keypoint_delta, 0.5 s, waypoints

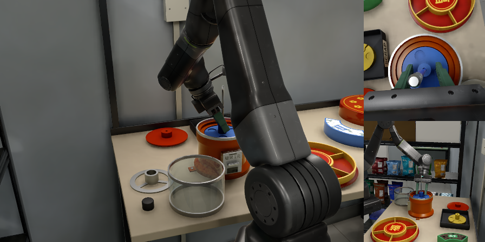R 110 424 990, 46 88 10, 21 0 -98, 47. Camera 1364, -1 38 92, 100 3 0

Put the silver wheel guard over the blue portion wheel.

R499358499500500501500501501
